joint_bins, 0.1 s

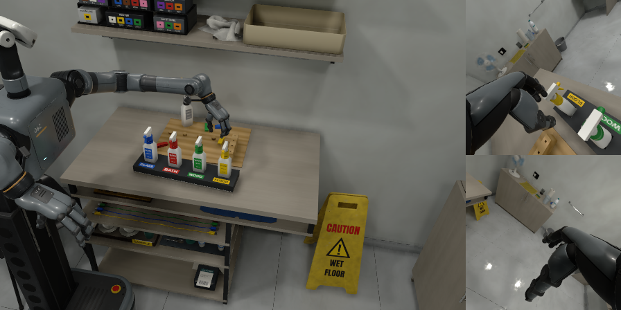R joints -32 78 67 135 92 -89 28, 391 -410 1328, 0 0 -100, 100 0 0, 96, tips 17 -13 122, 29 106 123, 6 107 125, -18 107 121. L joints 15 66 -9 94 77 -62 -15, 594 434 1069, 1 0 -100, -90 43 -1, 45, tips 18 -15 124, 26 -77 125, 6 -76 124, -13 -41 63. Torso joints 798. Base. Camera 859 -987 2051, -11 79 -61, 99 16 4

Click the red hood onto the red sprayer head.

128 128 128 128 128 128 128 255 128 128 128 128 128 128 128 128 128 128 128 128 113 131 138 129 139 129 115 121 128 128 128 128 128 128 128 128 128 128 128 128 128 128 128 128
